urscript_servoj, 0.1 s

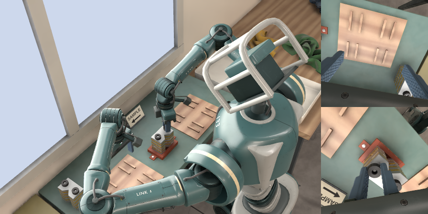R joints 102 20 -108 105 -82 74 -152, 399 -29 107, 0 0 -100, -82 57 0, 23. L joints 96 59 -88 118 -84 96 -121, 397 242 177, 0 1 -100, 0 100 1, 110. Torso joints 413. Base. Camera -247 761 1220, 46 -54 -70, -79 -62 -4
servoj([1.7802, 0.3404, -1.8772, 1.8359, -1.4352, 1.2933, -2.6611]) # right
rq_move(201) # right
servoj([1.6694, 1.0352, -1.5283, 2.0534, -1.4716, 1.6669, -2.1162]) # left
rq_move(0) # left
set_torso([0.413])
set_base([0.000, 0.000, 0.0000])

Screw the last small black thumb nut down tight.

servoj([1.8065, 0.3281, -1.9059, 1.8325, -1.4134, 1.2676, -2.3418]) # right
rq_move(213) # right
servoj([1.6696, 1.0354, -1.5280, 2.0526, -1.4710, 1.6673, -2.1173]) # left
